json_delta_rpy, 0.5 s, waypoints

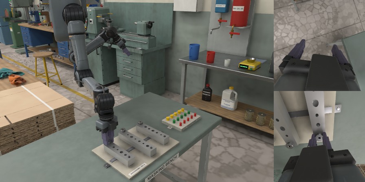R 117 -681 885, 0 0 -100, -83 -55 0, 24. L 429 203 1084, 56 0 -83, 0 -100 0, 94. Base. Camera 11 -1596 1526, 24 89 -39, 96 -27 -2

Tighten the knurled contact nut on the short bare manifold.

{"right": {"position": {"x": 2.1, "y": -3.0, "z": 0.0}, "rotation": {"roll": -0.3, "pitch": -0.1, "yaw": -66.7}, "grip": 0.00}, "left": {"position": {"x": 0.3, "y": -0.7, "z": 0.1}}, "base": {"forward": -0.3, "left": -0.2, "turn_left": 0.0}}
